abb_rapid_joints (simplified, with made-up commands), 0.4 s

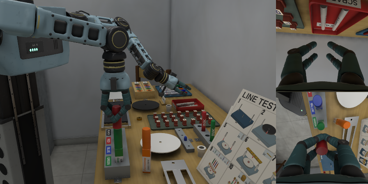R joints 101 25 -109 93 -81 76 -144, 481 -71 214, 0 0 -100, 88 48 0, 0, tips 19 -1 128, 19 7 131, -19 0 127, -19 -6 132. L joints 77 84 -120 100 1 -52 31, 472 588 112, 60 60 -53, -71 71 0, 26, tips 19 21 131, 19 -21 131, -19 -20 131, -19 20 131. Torso joints 775. Base. Camera 865 -627 487, -47 84 -29, 88 48 -2
T_ROB_R: MoveAbsJ [101.2,25.4,-108.5,93.0,-80.6,75.8,-143.9], v10, fine, tool0;
T_ROB_R: g_MoveTo 0.0;
T_ROB_R: Set_thumb [19.3,-1.1,127.6];
T_ROB_R: Set_index [18.6,6.6,130.9];
T_ROB_R: Set_middle [-18.6,0.1,127.0];
T_ROB_R: Set_ring [-18.6,-6.4,132.3];
T_ROB_L: MoveAbsJ [76.9,84.1,-119.8,99.9,0.7,-51.8,30.8], v10, fine, tool0;
T_ROB_L: g_MoveTo 25.9;
T_ROB_L: Set_thumb [18.6,21.2,131.1];
T_ROB_L: Set_index [18.6,-20.9,130.8];
T_ROB_L: Set_middle [-18.6,-20.0,131.0];
T_ROB_L: Set_ring [-18.6,20.3,130.6];
Set_torso [775.1];
Set_base [0.0,0.0,0.0];

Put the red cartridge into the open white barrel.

T_ROB_R: MoveAbsJ [101.1,25.3,-108.5,92.8,-80.6,75.8,-144.0], v10, fine, tool0;
T_ROB_R: Set_thumb [18.2,31.5,98.9];
T_ROB_R: Set_index [18.6,-41.5,74.1];
T_ROB_R: Set_middle [-18.6,-41.0,78.0];
T_ROB_R: Set_ring [-18.6,42.9,70.2];
T_ROB_L: MoveAbsJ [83.8,78.9,-112.0,105.1,24.7,-59.1,9.6], v300, fine, tool0;
T_ROB_L: g_MoveTo 26.2;
T_ROB_L: Set_thumb [18.6,21.1,131.4];
T_ROB_L: Set_index [18.6,-21.0,130.8];
T_ROB_L: Set_middle [-18.6,-20.3,131.1];
T_ROB_L: Set_ring [-18.6,19.8,130.3];
